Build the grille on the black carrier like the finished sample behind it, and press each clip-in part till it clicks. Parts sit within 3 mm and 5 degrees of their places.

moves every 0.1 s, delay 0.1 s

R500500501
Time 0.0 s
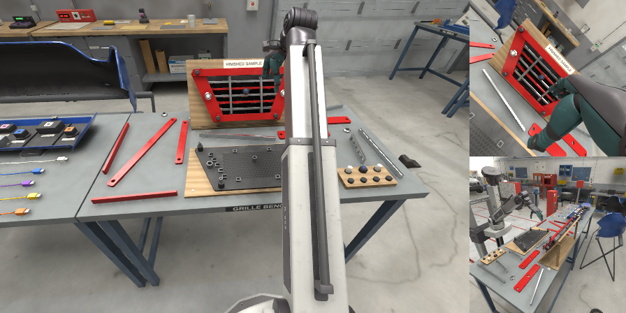C543 R534580434499600500474500597093t515490622i521603619m504605623r487605619l472601598e545544387 E485543

E509503
E527510
E545516
E547517
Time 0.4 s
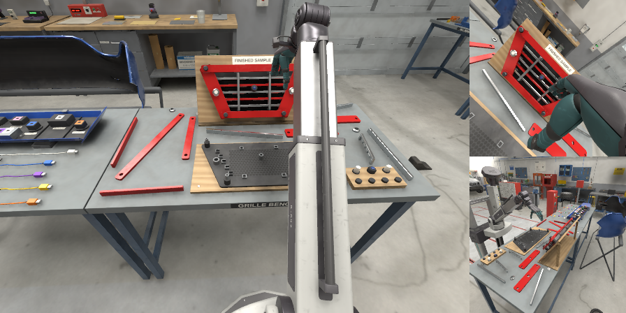C545 R547580432499600500480500598093t515490622i521603619m504605623r487605619l472601598e555543384 E489544

hold
hold
hold
hold
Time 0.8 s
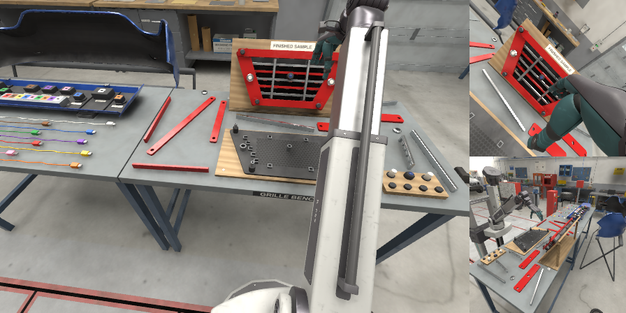C548 R575579424499600500494500600093t515490622i521603619m504605623r487605619l472601598e576542376 E497547

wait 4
R500497500e501497499
R500491500e500491500
R501486501e501486500
R501482501e500482501
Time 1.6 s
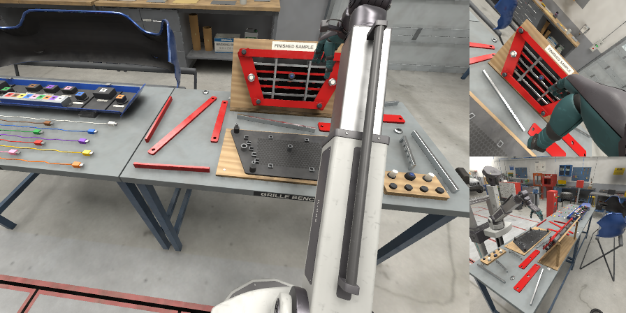C548 R575578424499600500494500600093t515490622i521603619m504605623r487605619l472601598e576542376 E497547

R500477501e500477500
R500475501e500475500
R500479501e499478500
R500479500e500479500
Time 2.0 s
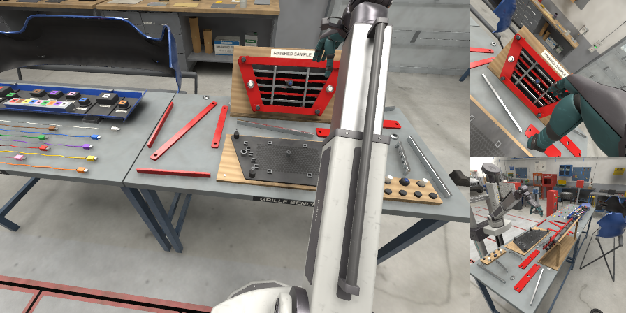C548 R575577424499600500494500600093t515490622i521603619m504605623r487605619l472601598e576540376 E497547

R500480500e500479500
R501478501e500478500
R501481501e500481501
R500482501e500481500
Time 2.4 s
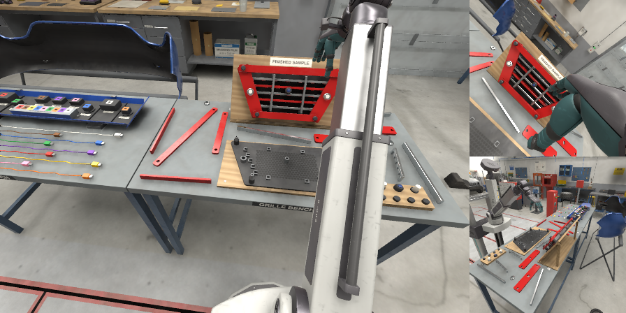C548 R575577424499600500494500600093t515490622i521603619m504605623r487605619l472601598e576540376 E497547

R500478501e500478500
R500479501e499478500
R500479501e500479500
R500480501e500480500
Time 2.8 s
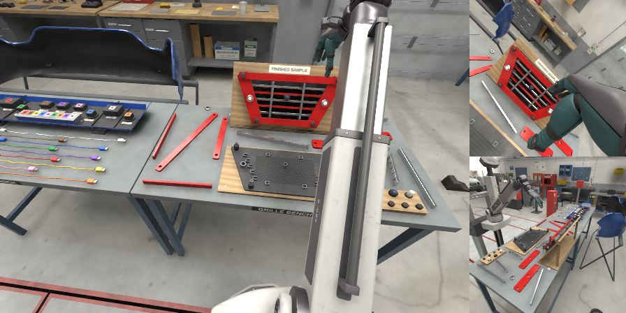C548 R575577424499600500494500600093t515490622i521603619m504605623r487605619l472601598e576540376 E497547

R501484500e500484500
R501483500e500483500
R500479501e500479500
R500480501e500479501
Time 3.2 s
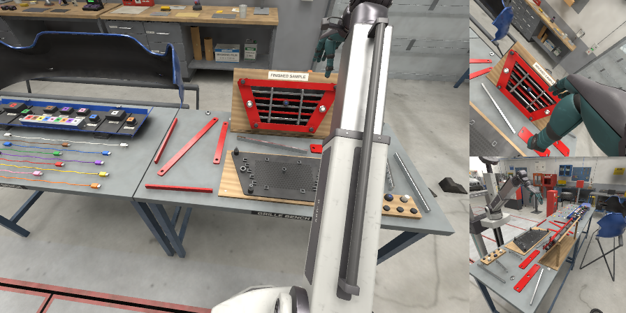C548 R575577424499600500494500600093t515490622i521603619m504605623r487605619l472601598e576540376 E497547

R500480501e500479500
R501480501e500479500
R500484501e500483500
R500490501
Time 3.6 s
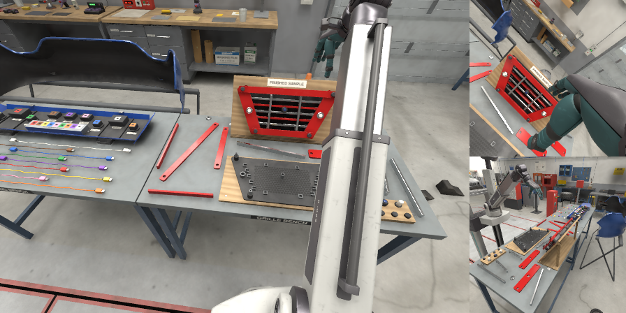C548 R575577424499600500494500600093t515490622i521603619m504605623r487605619l472601598e576541376 E497547

R500495501e501494499
hold
hold
hold
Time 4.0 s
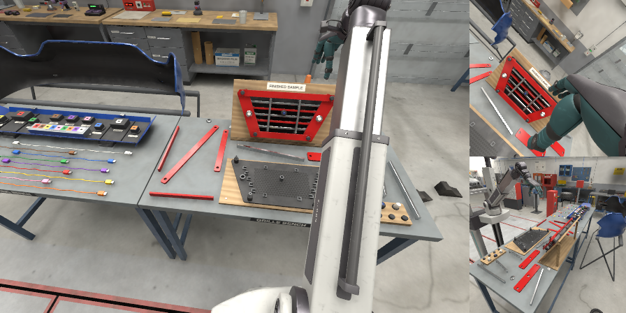C548 R575579424499600500494500600093t515490622i521603619m504605623r487605619l472601598e576542376 E497547

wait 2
Ri499500500m500491501r500497501
Ri497500500m500472498r500478503l501490505
Ri495500500m501447483r501450493l503466506
Rm502445468r503435467l507443491
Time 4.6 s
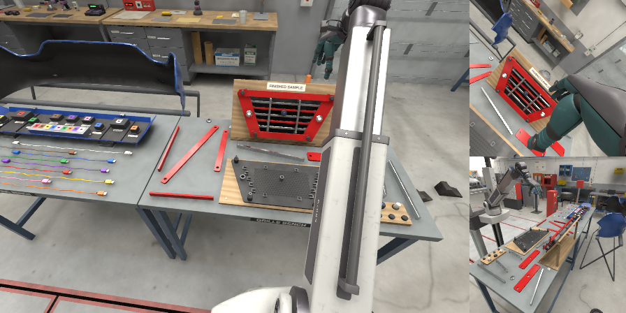C548 R575578424499600500494500600089t515490622i519603619m504585623r487590622l472595602e576542376 E497547

Rm502463468r503454460l508447472
Ri499500500r502478467l506468470
Rm501496491r501495489l503490482
Rm500499497r501499497l502496491
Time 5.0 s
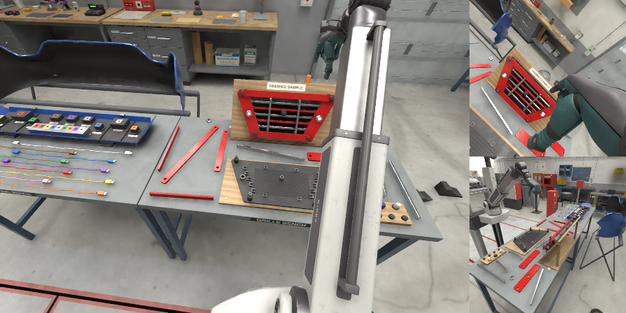C548 R575578424499600500494500600065t515490622i516603619m506537589r491532582l480535578e576542376 E497547

R500500501r501499498l502498494
R497499503500501500500l502499498
R492506506500503500500r500500497l501500498
R487529510500505500500
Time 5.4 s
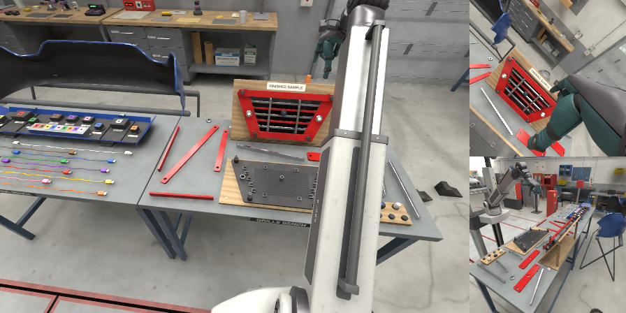C548 R574578425499600500495500600065t515490622i516603619m506537587r492531580l482532572e575542376 E497547

R484551512500506500500
R483560513500506500500r500500499
R483560512500506500500t500503500i500498501
R483559512500507499500t500506500i499495502
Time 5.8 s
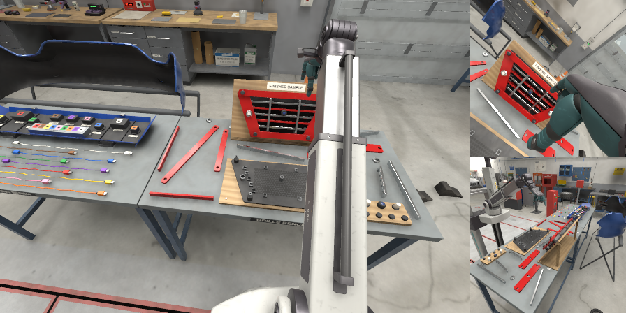C548 R567600429499600500504500600065t515490622i516603619m506537587r492532578l482533570e568558379 E497547

R483559512500507499500t500509500i499492502
R483559512501506500500t500510500i500491502
R482560512501506500500t500510500i500490502
R483559512500506500500t500511500
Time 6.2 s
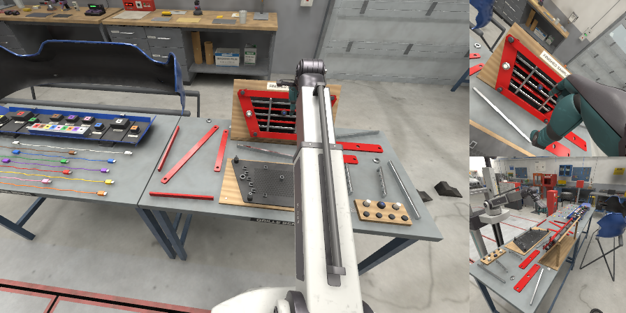C548 R559627435500600500514500599049t515501622i515594621m506537587r492532578l482533570e559581382 E497547

R484558512500506500500t500510500i500495501
R483559512500506500500t500508500i500494501
R485559511500506500500t500506500i500491501
R488558509501505500500t500505500i500490501
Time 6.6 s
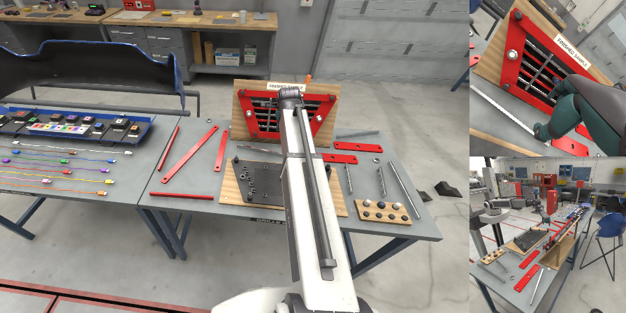C548 R552653440500600499524501597034t515512622i515585623m506536587r492532578l482533570e550603387 E497547

R492554506501503500500t500505500i500489500
R495548503t500505500i500491500
R498542502t500505500
R500536501t500506500i500494500
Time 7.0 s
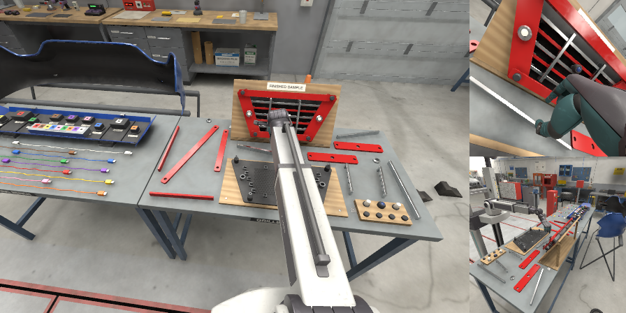C548 R548676442500600500528500596021t515519622i515573623m506536587r492532578l482533570e545624389 E497547

R501533500t500506500i500494500
R501527500t500503500
R501521500t500505500
R501510500t500502500i500498500
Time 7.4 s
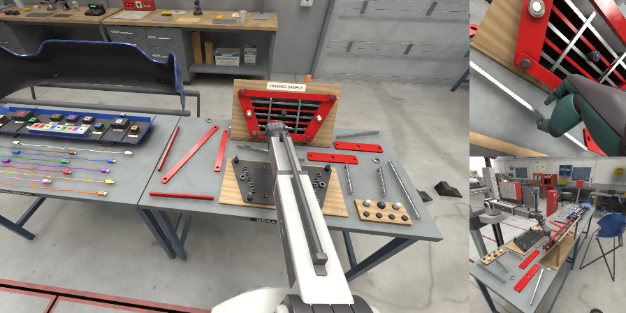C548 R548690442500600500527500596012t515524622i516566623m506536587r492532578l482533570e545636389 E497547

Rt501514496i502486497m500499498r500499498l501499499
R500500500t500502500i499500500m500500499r500499500l500500501
Rm500500501l500500501
Rt499496501i499507501m500500501
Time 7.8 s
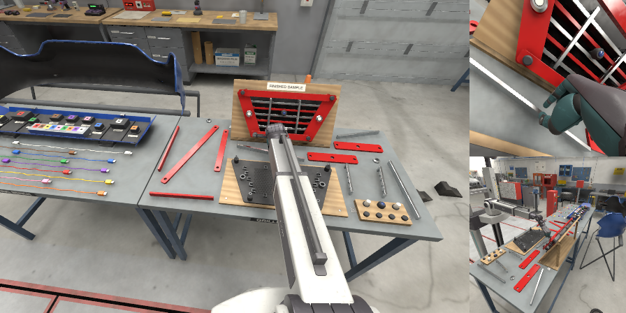C548 R548692442500600500528500596002t515532621i516561622m506536586r492531578l482532570e545638389 E497547

hold
Ri500501500r500500499
hold
hold
R501508501500501500500
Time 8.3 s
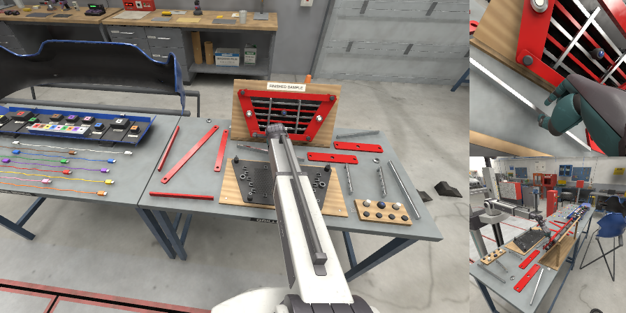C548 R548692442500600500527500596007t515529622i515566623m506536587r492531578l482532571e545638389 E497547

R501517502t500501500i500502500
R501518502499501500500t500504500i500499500
R501514501
R500508500t500504500
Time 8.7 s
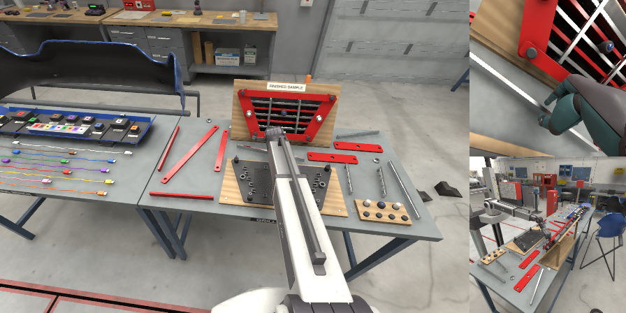C548 R549698442500600499529501596005t515531622i515566623m506536587r492531578l482532571e545643390 E497547

R500503500t500504501i500498500
Ri500497500
Rt500504500i501497499
Rt500505499i501496499
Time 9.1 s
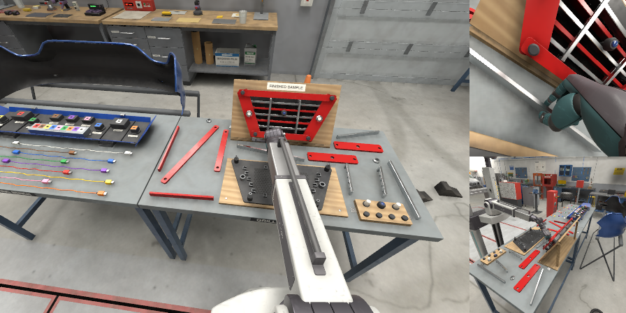C548 R549699442500600499529501596000t515536622i516563622m506536587r492531578l482532571e545645390 E497547

Rt500505499i500501500
Rt500502500i499504501
Rt500502499m500500499l501500500
Rt501508497i501496499m500499496r500499497l501500497
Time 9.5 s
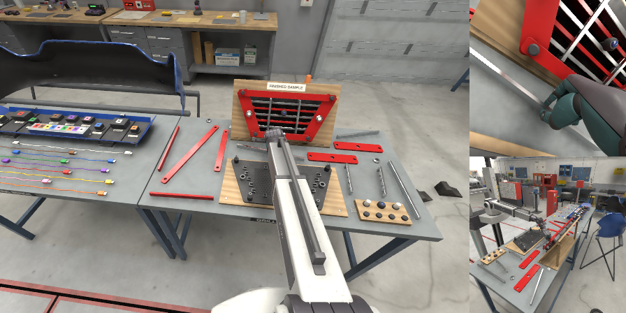C548 R549699442500600499529501596000t515539622i516564622m506536587r492531578l482532571e545645390 E497547

Rt501512495i501491498m500498496r500499496l502499496
Rt499498501i499503501m500500501r500501500l500500501
Rt500501499i500501500m500500501r500501501
Rt500505498i501494499m500499498r500500498l500500499
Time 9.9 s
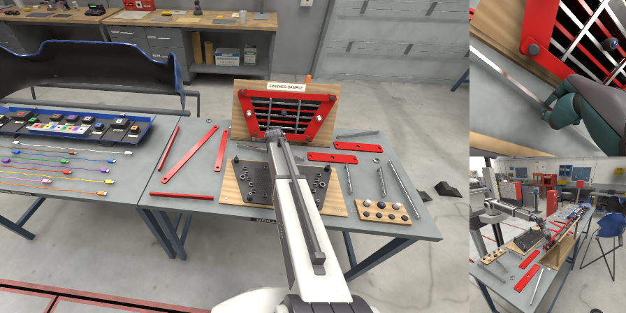C548 R549699442500600499529501596000t515540621i515565622m506536585r492531577l482531569e545645390 E497547

Rt501509496i501491498m500498496r500499496l502499496
Rm500498496r500499496
Ri501494499m501498496r500499496l502500496
Rm501498496r500499496l501500496
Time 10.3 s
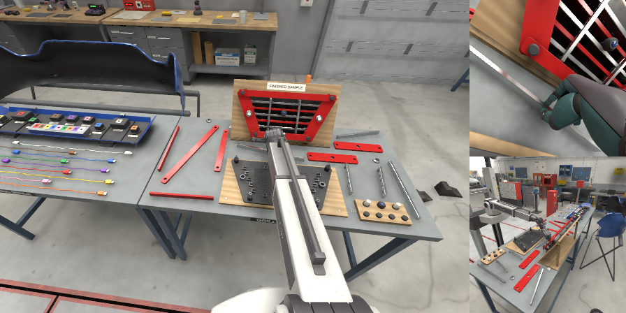C548 R549699442500600499529501596000t516541621i516562622m506535583r492530574l483531565e545645390 E497547

Rm500499496r500499496l501499496
R501498500t500509497i501491498m500499496r500499496l501500496
R502488496t500510497m500499496r500499496
R504477488500498500500m500499496r500499496l500500498
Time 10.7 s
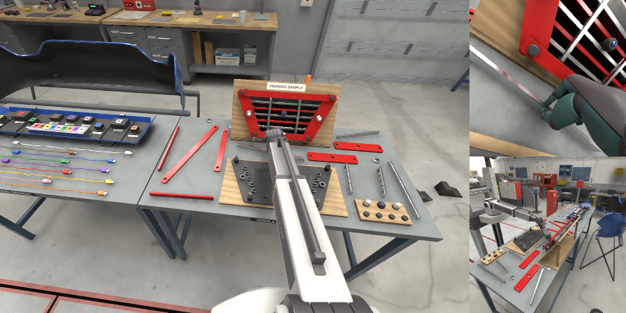C548 R549698442500600499529501596000t516542621i516562622m506534579r492529569l484530560e545644390 E497547

R508477471500496500500m500499496r500500496l500500498
R513482455500494500500m500499496r500500496
R515486446499492500500m501499496l500501499
R515488447499492500500m501499496r499500497
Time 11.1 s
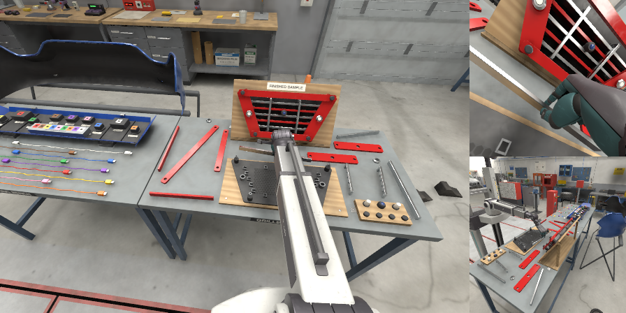C548 R553689427500600500522500598000t516542621i516563622m506534576r492528565l483530557e549637377 E497547

R513490454499493500500m500499496
R511494462499494500500m500499496
R507503476
R504511489499499500500
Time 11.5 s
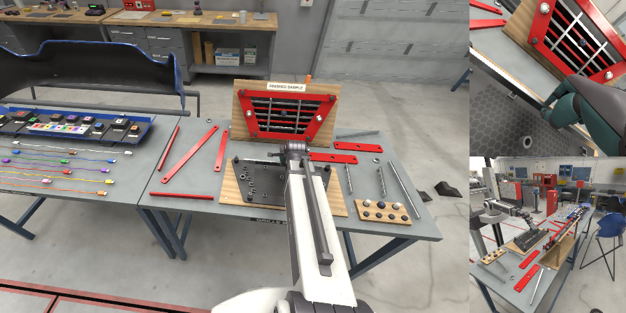C548 R558686408500600500512500599000t515542621i516563622m507533571r492528564l483531556e555633357 E497547

R502509496499499500500
R501504499
hold
hold
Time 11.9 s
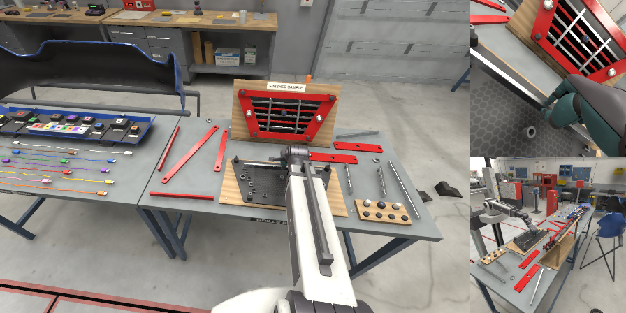C548 R559689406500600499511501599000t515542621i516563622m507532571r492528564l483531556e557635354 E497547

hold
hold
hold
R501500502
hold
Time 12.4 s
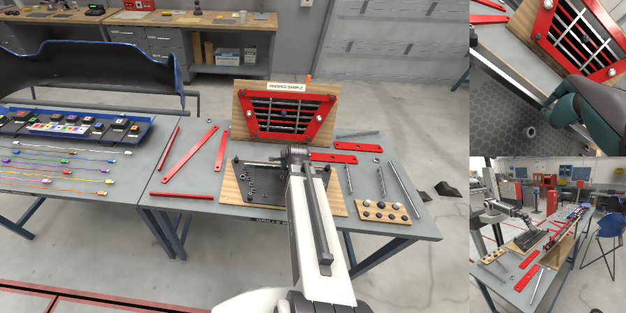C548 R559689406500600499511501599000t515542621i516563622m507532571r492528564l483531556e557635354 E497547

hold
hold
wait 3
R500504500502501500500
R499507499503501501500
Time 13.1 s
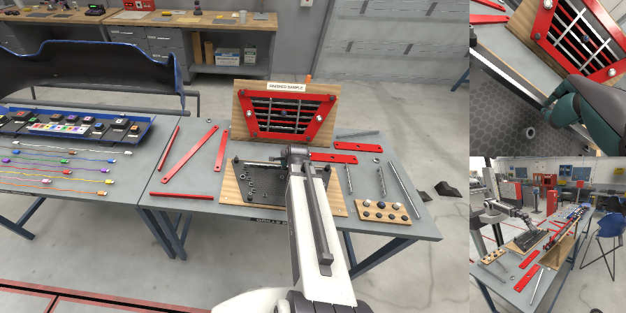C548 R559689406500600499511501599000t515542621i516563622m507532571r492528564l483531556e557635354 E497547

R499505499503500501500
R500504500
R501504500501500500500
R501504501
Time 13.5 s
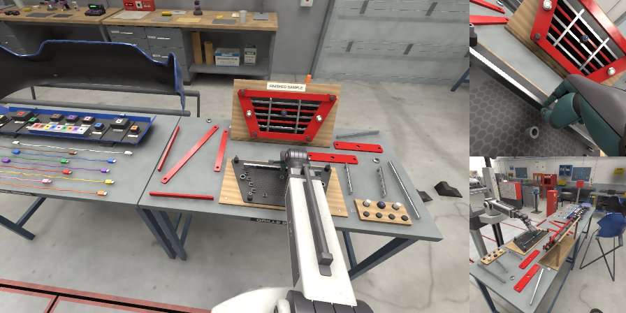C548 R558691406499600503512497599000t515542621i516563622m507532571r492528564l483531556e556638352 E497547

R500505501
R500507501
hold
hold
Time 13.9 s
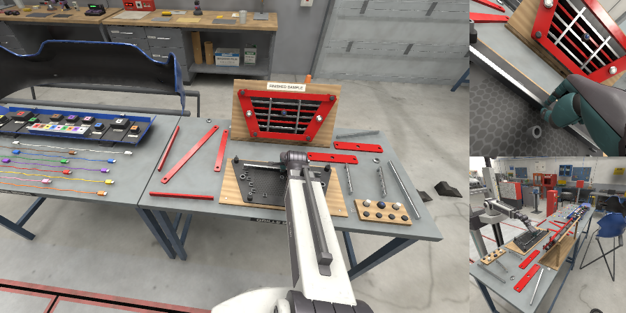C548 R558693406499600503512497599000t515542621i516563622m507532570r492528564l483531556e556640352 E497547

hold
R500503500t503520491i503480494m500500502r500501500l501500503
R500506501t506533480i507465485
R501507501t507539472i509457477m500500501l501500502
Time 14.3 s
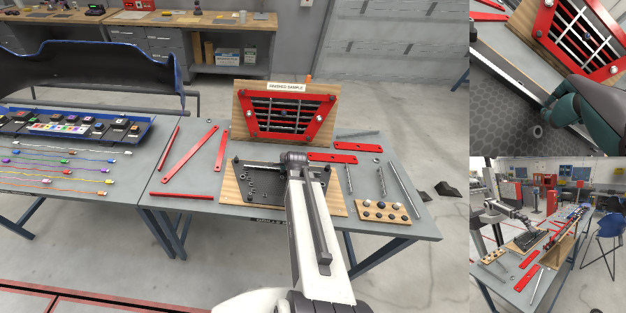C548 R558694406499600503512497599000t515543621i516562622m507533571r492529564l483531557e556640352 E497547

R501508501i509457476r500500498
R501510501t507539472i509456476m500500499l501500500
R501512501
R501513501m500500499
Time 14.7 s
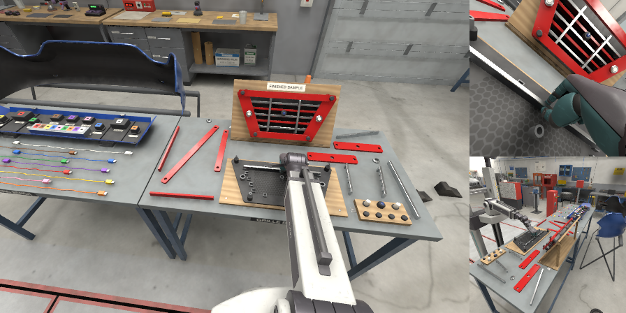C547 R558695406499600504512496599000t516544620i516562622m507533571r492529565l483531557e557641353 E497547

hold
hold
R501506504
R501501505
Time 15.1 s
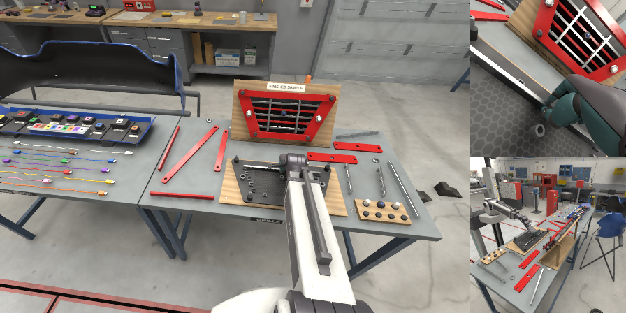C547 R558695407499600505512495599000t516545620i516563622m507533571r492529565l483531557e557642353 E497547

R501499504
R501498504
R501498504
hold
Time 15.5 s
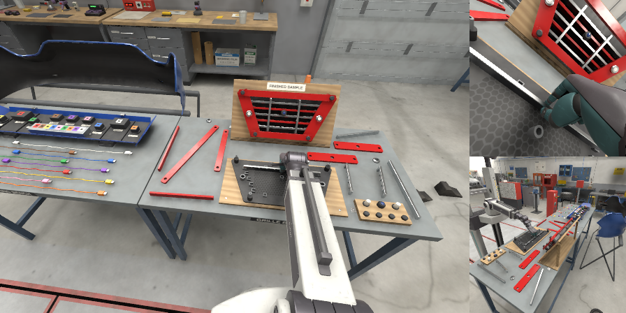C548 R558694406499600503512497599000t516543621i516561622m507533571r492529565l483531557e557640353 E497547

R501498503
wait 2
R501499503
R501500502t505532480i506466485
R501500501t501512495i502488497r500500499
R501501501t500499500i500501500r500500499
Rr499500500
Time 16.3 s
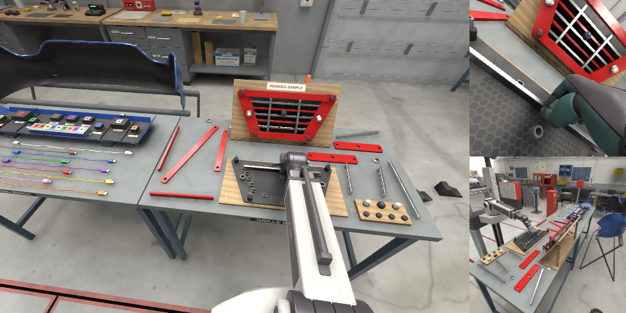C548 R558694406499600503512497599000t516543621i516562622m507533571r492529565l483531557e557640352 E497547

Rt500499500r499500500
Ri499500500r500500499
Rt500498499i499502500r500500499
Rt499491500i499506501m500500504r500500503l500500503
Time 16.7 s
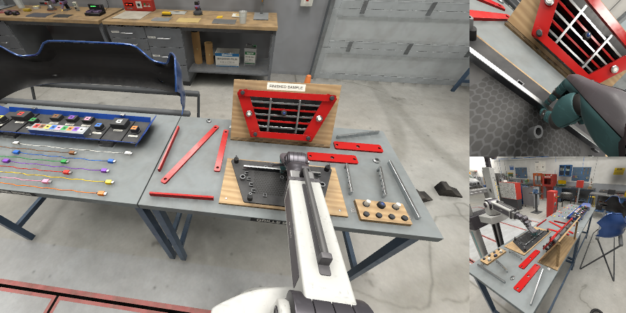C548 R558694406499600503512497599000t516540622i516564622m507533570r492529565l483531557e557641352 E497547

Rt499486500m500501505r500499505l499500505
Rt500491500i500503500m499502511r499502509l499501509
R500498500t500496500i500500499m500502507l500501506
R500487500i500498500m500503505r499502505l500501505
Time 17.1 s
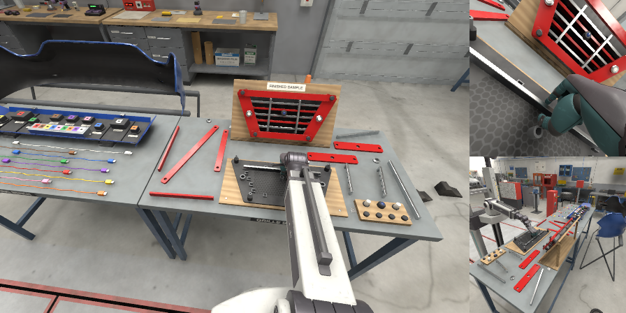C548 R559694406499600503512497599008t515529621i515569623m506534579r492530573l482531564e557641352 E497547

R500477501t500496500i500503500m500501503r500501503
R501476501i500502500m500501503r500501503l500501502
R501482501t500497501i500501500m500500505l500501504
R500490501r500500501
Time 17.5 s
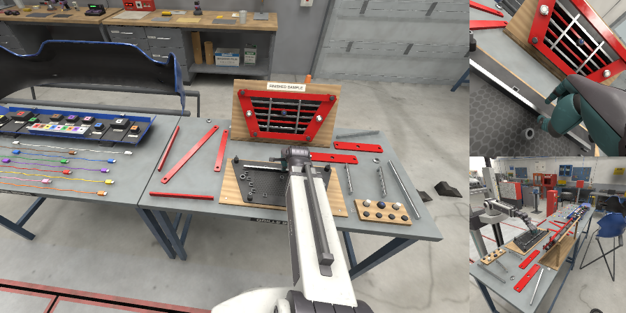C548 R559685406500600503512497599012t515526621i515570623m507536583r491531577l482532568e557634352 E497547

hold
Rl500500501
hold
B499499500
B496494497
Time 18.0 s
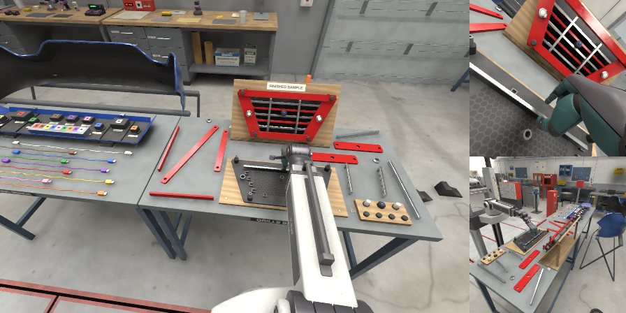C548 R558684406499600503512497599013t515525622i515570623m507536587r491531579l482532570e557632352 E497547

B490486492
B483476487
R503499499 B477468482
B472462479
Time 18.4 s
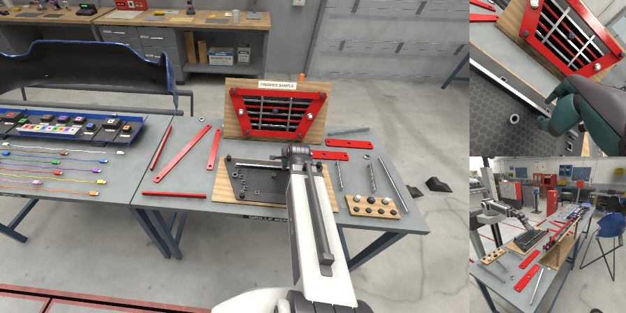C548 R559684406500600503512497599013t515525622i515570623m507536587r491531579l482532570e555632353 E497547

B469459477
B468456476
B469457476
B470460478
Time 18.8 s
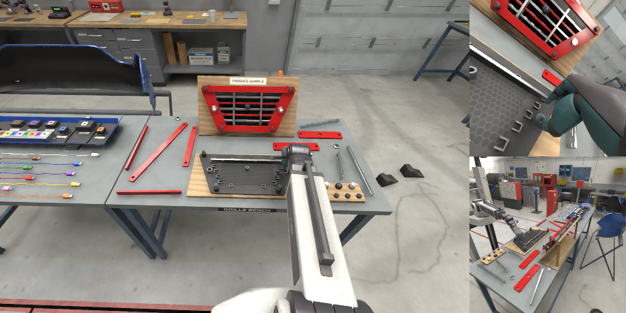C548 R558684406499600503512497599013t515525622i515570623m507536587r491531579l482532570e553632354 E497547

B474464480
B479471484
B486480489
B493490495
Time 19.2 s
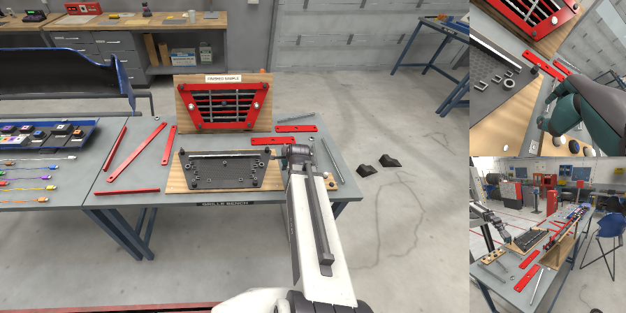C548 R558684406499600503512497599013t515525622i515570623m507536587r491531579l482532570e554632353 E497547

hold
hold
hold
hold
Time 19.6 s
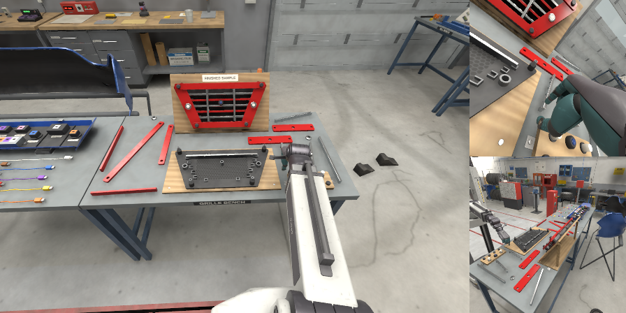C548 R558684406499600503512497599013t515525622i515570623m507536587r491531579l482532570e557632352 E497547

hold
hold
R503500501
R516501500500498500500
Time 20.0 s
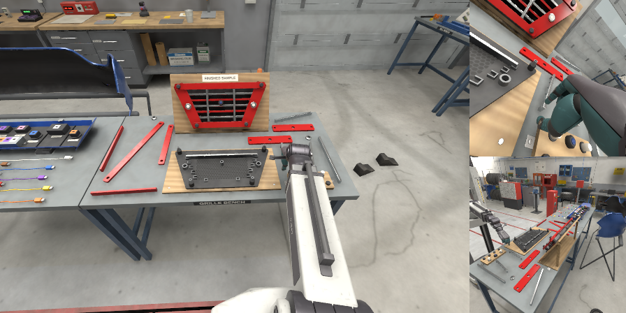C548 R559684406499600503512497599013t515525622i515570623m507536587r491531579l482532570e557632352 E497547

R532501499499497500500
R548501498499495500500
R560502497499494500500
R565502496498494499500
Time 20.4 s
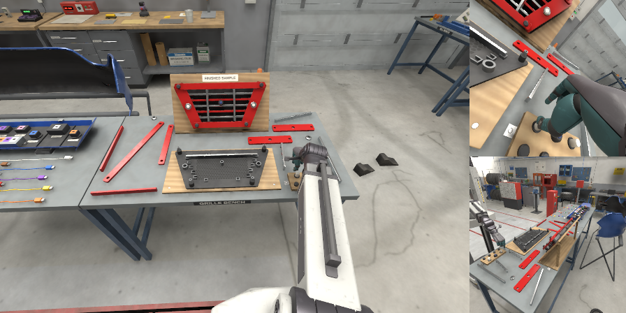C548 R575684405499600502506498600013t515525622i515570623m507536587r491531579l482532570e568632352 E497547

R564502497498494499500
R556503498499494499500
R546504498499495499500
R530510499
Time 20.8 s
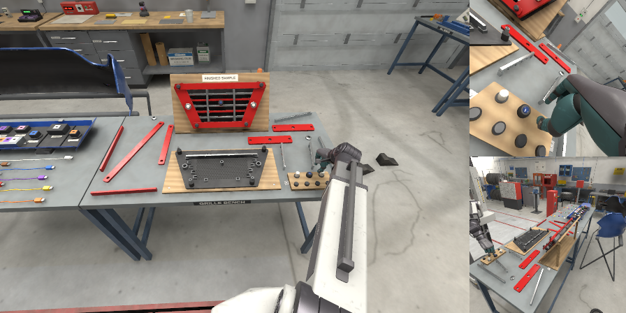C548 R601685404500600501497499600013t515525622i515570623m507536587r491531579l482532570e592633353 E497547

R516515500499499500500
R505511500
hold
hold
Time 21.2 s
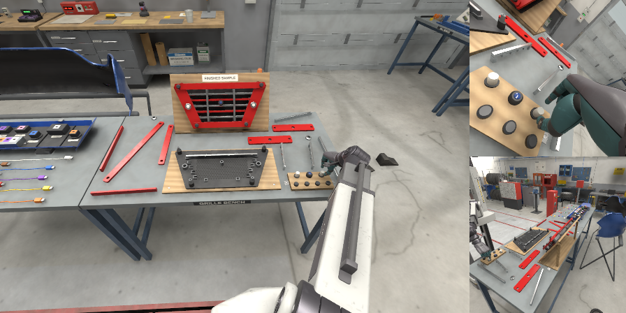C548 R607690403499600500495500600013t515525622i515570623m507536587r491531579l482532570e601636354 E497547

R500500501
hold
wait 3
R499507500
R499514500t500503500i500498500
